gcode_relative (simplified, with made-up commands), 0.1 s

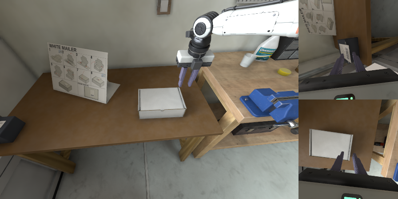R 580 -178 197, 10 0 -99, 4 -100 0, 36. L 335 729 83, 88 9 -47, -47 -4 -88, 36. Base. Head 0 49. Camera 148 -1 575, 66 0 -75, -1 -100 0

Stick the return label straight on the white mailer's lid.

T2 G91 G1 X0.4 Y0.2 Z-0.1 A0.0 B0.0 C0.0 S11.5
